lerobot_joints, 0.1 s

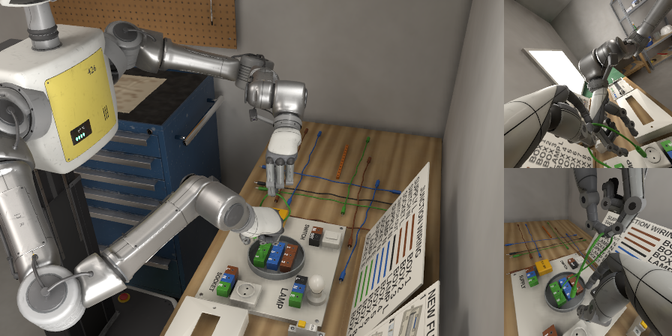R joints 43 43 -44 114 65 -66 35, 593 -64 173, -27 28 -92, 79 61 -5, 20, tips 14 25 134, 17 76 135, 7 47 80, -11 44 71. L joints 60 41 -49 109 82 -50 -8, 627 -36 287, 7 -33 -94, -20 92 -34, 0, tips 19 -46 123, 22 -59 124, 7 -49 68, -11 -47 60. Torso joints 795. Base. Camera 912 -895 966, -30 77 -56, 94 35 -3
{"right_j1.pos": 42.9, "right_j2.pos": 42.7, "right_j3.pos": -43.8, "right_j4.pos": 114.2, "right_j5.pos": 64.7, "right_j6.pos": -65.8, "right_j7.pos": 34.8, "right_grip.pos": 20, "right_thumb_x.pos": 14.4, "right_thumb_y.pos": 24.8, "right_thumb_z.pos": 133.9, "right_index_x.pos": 16.6, "right_index_y.pos": 75.8, "right_index_z.pos": 135.5, "right_middle_x.pos": 6.6, "right_middle_y.pos": 47.1, "right_middle_z.pos": 80.4, "right_ring_x.pos": -11.0, "right_ring_y.pos": 43.6, "right_ring_z.pos": 71.0, "left_j1.pos": 59.9, "left_j2.pos": 40.9, "left_j3.pos": -49.1, "left_j4.pos": 109.1, "left_j5.pos": 82.0, "left_j6.pos": -50.0, "left_j7.pos": -7.7, "left_grip.pos": 0, "left_thumb_x.pos": 18.9, "left_thumb_y.pos": -46.1, "left_thumb_z.pos": 122.9, "left_index_x.pos": 21.5, "left_index_y.pos": -58.7, "left_index_z.pos": 124.0, "left_middle_x.pos": 6.7, "left_middle_y.pos": -48.6, "left_middle_z.pos": 67.8, "left_ring_x.pos": -11.2, "left_ring_y.pos": -46.8, "left_ring_z.pos": 60.3, "t1.pos": 794.7, "forward.pos": 0.0, "left.pos": 0.0, "turn_left.pos": 0.0}

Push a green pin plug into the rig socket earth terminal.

{"right_j1.pos": 43.5, "right_j2.pos": 41.0, "right_j3.pos": -45.0, "right_j4.pos": 115.3, "right_j5.pos": 63.5, "right_j6.pos": -67.4, "right_j7.pos": 38.1, "right_grip.pos": 20, "right_thumb_x.pos": 14.1, "right_thumb_y.pos": 24.5, "right_thumb_z.pos": 133.9, "right_index_x.pos": 16.5, "right_index_y.pos": 76.1, "right_index_z.pos": 135.5, "right_middle_x.pos": 6.4, "right_middle_y.pos": 46.8, "right_middle_z.pos": 79.6, "right_ring_x.pos": -11.0, "right_ring_y.pos": 43.7, "right_ring_z.pos": 70.9, "left_j1.pos": 59.9, "left_j2.pos": 40.9, "left_j3.pos": -49.1, "left_j4.pos": 109.1, "left_j5.pos": 82.0, "left_j6.pos": -50.0, "left_j7.pos": -7.6, "left_grip.pos": 0, "left_thumb_x.pos": 20.5, "left_thumb_y.pos": -62.6, "left_thumb_z.pos": 115.1, "left_index_x.pos": 22.0, "left_index_y.pos": -43.4, "left_index_z.pos": 115.6, "left_middle_x.pos": 6.7, "left_middle_y.pos": -48.1, "left_middle_z.pos": 67.5, "left_ring_x.pos": -11.2, "left_ring_y.pos": -46.9, "left_ring_z.pos": 60.3, "t1.pos": 794.8, "forward.pos": 0.0, "left.pos": 0.0, "turn_left.pos": 0.0}
